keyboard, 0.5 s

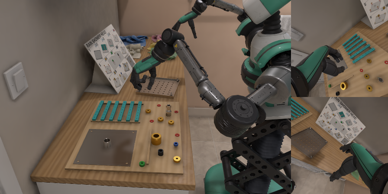R 204 387 1363, 0 100 0, -99 0 15, 96, tips 15 -12 123, 21 106 124, 4 106 125, -13 107 122, -28 104 102. L -16 434 858, 0 100 1, 99 0 -14, 21, tips 15 -29 125, 24 -65 125, 6 -65 126, -10 -40 66, -22 -39 59. Base. Camera 625, -1 49 87, 100 3 0

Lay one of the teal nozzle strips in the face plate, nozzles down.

L> x1 B 48 -73 2.5
